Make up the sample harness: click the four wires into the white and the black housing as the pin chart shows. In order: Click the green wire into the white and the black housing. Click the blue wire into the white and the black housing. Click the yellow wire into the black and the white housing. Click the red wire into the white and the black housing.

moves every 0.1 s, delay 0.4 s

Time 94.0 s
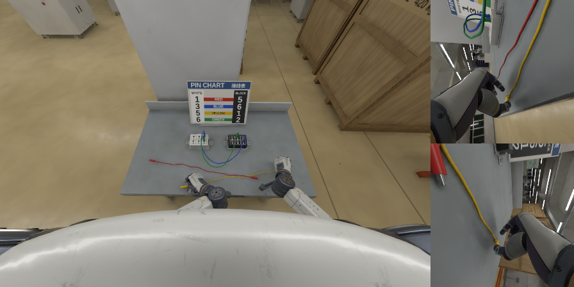C559 R594682324569570520481491598015t515526624i515569625m507543574r490541566l479540559e603620222 L467682298428570493519510402016t515475624i516432625m507456574r490460566l479461560e435634238 E500558

R500504501t501504500i500496500 L499505500t502497501i500505500
R500505501t502505500i500496500 Lt503501501i501505500
Rt503505500i500496500 L499504500i501506500
Rt504505500i501495500 Li501507500
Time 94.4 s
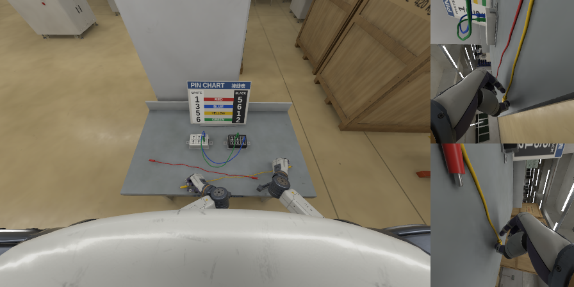C559 R594684324571567520481490598009t514530624i515565625m507543574r490541566l479540559e600621222 L467684299426567492520509402011t514472624i516437626m507456574r490460566l479461560e437634238 E500558

Rt504506500i501495500 Li501508499
R501503500t504506500i501494500 Lt504494499i501506498
Rt503505500i501493500 Lt504490498i502510496m500500497r500500497l500500498
Rt503505500i501492499
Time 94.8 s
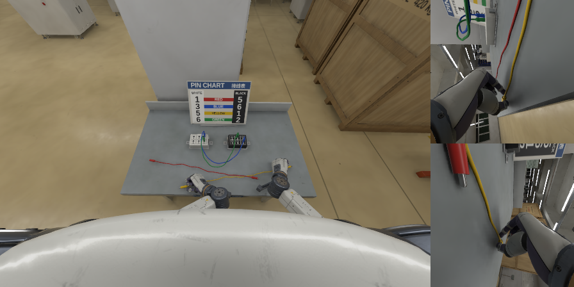C559 R594685324572567520481490598003t511534624i515560626m507543574r490541566l479540559e600622223 L467685299426567492520510402007t511471624i516442626m507456574r490460566l479461560e438634239 E500558

Rt502506500i501491498 Lm500500497r500500497l501500497
Rt503506500i502490498 Lm500500497r500500497l501499497
Rt502507500 Lm500500497r500500497
Rt503505498 Lm500500497r500500497l500500498
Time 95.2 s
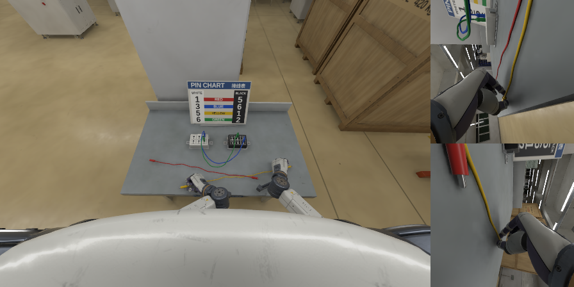C559 R594685324572567521481490598000t513539624i516558627m507543574r490541566l479540559e600622223 L467685299426567492520510402002t512467624i516444626m507456574r490460565l479461559e438634239 E500558

Rt503509497i502486496m500500497r500500498l500500498 Lm500500497r500499498l500500498
Rt503510497r500500497 Lm500500497l500499498
Rt503510497m500500497l501500497 Lr500499499
Ri502487496m500500497r500500497 Lr499499499
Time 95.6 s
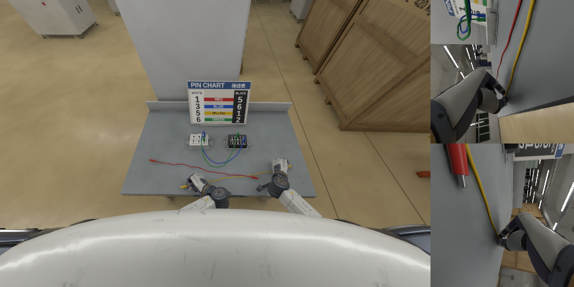C559 R594685324572567521481490598000t513541626i516556627m506543574r490541566l479540559e600622223 L467685299426567492520511403000t514462623i516445626m507456569r490460561l479460556e438634239 E500558

Rm500500497r500500497l501500498
Rm500500497l500500498
Rm500500497r499500497l500500498 Lr500499499
hold
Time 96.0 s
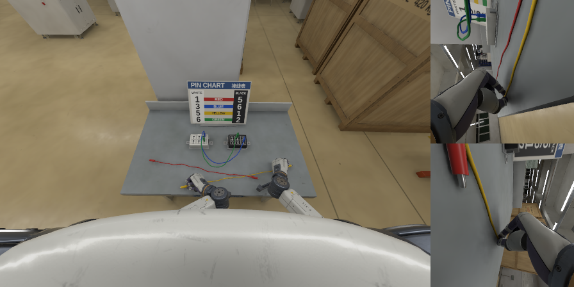C559 R594685324572567521481490598000t512541625i516555627m507543572r490541563l479540557e600622223 L467685299426566492520511403000t514462623i516445626m507456566r490459559l479460554e438634239 E500558

R501502499 L500504498
R501500499m500501498r500501499l500501499e504498501 L500502498
R501497499e505497501 L500499498
R501494500r500502499l500501499 L500496498
R500490500t503510497i502489496 L500492499i501507498
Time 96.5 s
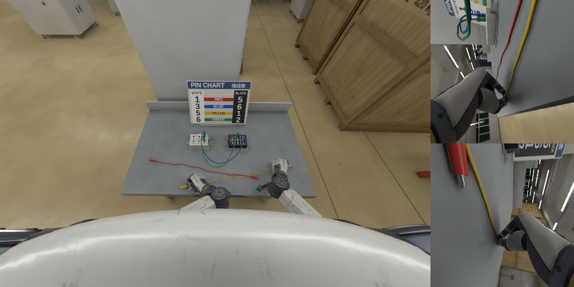C559 R594685324572567521481490598000t512541625i516554626m507543567r490541560l479540554e600622223 L467685299426566492520511403000t514462623i516445626m507456566r490458558l479459553e438634239 E500558

R499487500t503508498i502490497m500500501r500500501 L501488500t501500501i501505499
R498488499m500500502l501500501 L501488500m500500501r500500501
R499493500 Lt501499500l500500501
Rr500500501 Lt500497500i500504499m500500502r500501502
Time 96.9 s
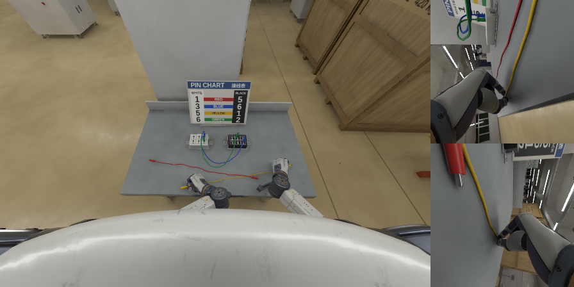C559 R594684324571567520481490598000t513541625i516554626m507544565r490541558l478541553e601621222 L467684299426567492519510402000t514463623i517447625m507456566r490458558l479459553e437634238 E500558

Rm500500501l500499501 L500500500
R500500500r500500501
Lt501496499i501505498
Li501506498
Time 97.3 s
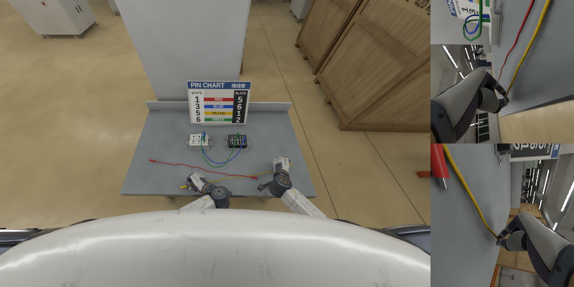C559 R594680324571567520481490598000t513540626i517554626m507544567r490541559l479541554e602620222 L467680299426567492520509402000t515464624i517448625m507456566r490458559l479459553e437634238 E500558

R501497500500501504500 L500498501501500496500
R502491501499502511500 L499493502501501489500
R502482506499502517500 L498486507502501483500
R502474512499502520500 L498480515503501480500e482498491
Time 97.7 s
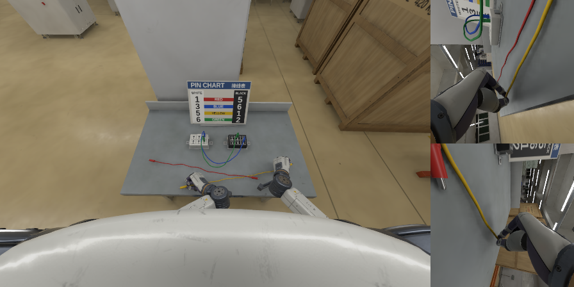C559 R594679324571567520481490598000t513540626i517554626m506544568r490541560l478540555e602620222 L467680298426567492520509402000t515464624i517448626m507456568r490459560l478459554e437634238 E500558

R501467520499503521500 L498475526503501479500e487498494
R501463527499503521500 L498473536503501479500
R497461533499503521500 L499471545503502480500
R490461537499503520500e513492533 L499472550503501481500
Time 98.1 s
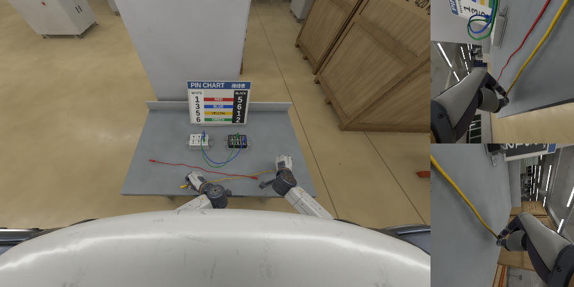C559 R594677324563575518484489598000t513540626i517554626m506544568r490541560l478540555e605618222 L467678299434575493520508402000t515464624i517449626m507456568r490459560l478459554e433634236 E500558

R480463538499503520500e504498538 L500473552503501481500
R471467537499502518500 L501477551502501482500
R464472536499502518500 L502479550503502483500
R459476534499502516500 L502483547502501484500
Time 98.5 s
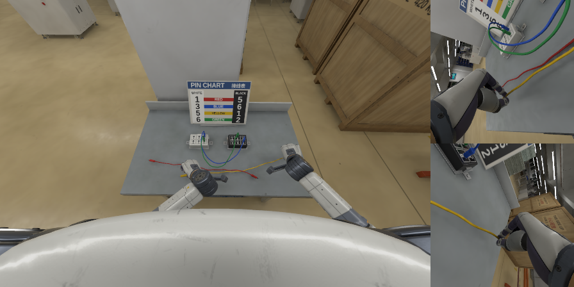C559 R593664333541590516491487599000t513540626i517554626m506544568r490541560l478540555e613613228 L467669312457590497521507402000t515464624i517449626m507456568r490459560l478459554e428633237 E500558

R456481533499503516500 L502487544502501484500
R452485531500502516500 L502490542502501484500e497494525
R451490529500502516500 L502493539503501485500e492492524
R449494527500502516500 L502496537503501485500t501495499e492493521
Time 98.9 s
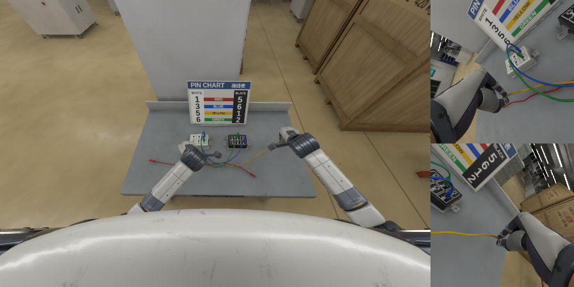C559 R582651347519597513497487599000t513540626i517554626m506544568r490541560l478540555e612614243 L469660331479598500520505402000t515464624i517449626m507456568r490459560l478459554e428632247 E500558

R448497524499503516500 L503499532503501484500i501507498
R446500520499502517500 L503501528502501483500t501494498m500500499r500499499
R447501516499502518500 L503501521503501482500t501493498i501507498l500500499
R448501511500503519500 L503501514503501481500t501492498i501507498m500500498
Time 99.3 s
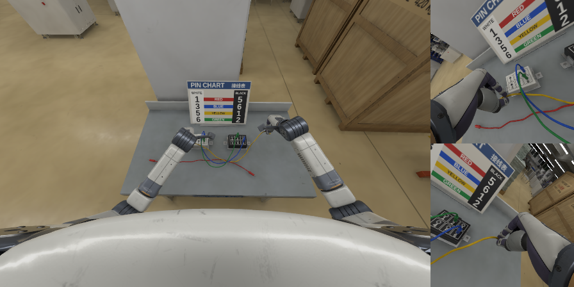C559 R564645359498599512503488599000t513540626i517554626m506544568r490541560l478540555e601619257 L470656348499600503520503402000t515464624i517449625m507456568r490459560l478459554e428630257 E500558

R454503506500503520500 L503501507503501480500i501507498r500500499
R463506502499503521500 L503501502503501479500t501493498i501505498
R476514500499503521500 L502504499503501480500m500500501r499500500l501500501
R488523499499503520500 L502507499503501480500t501492498i501506498r500500501
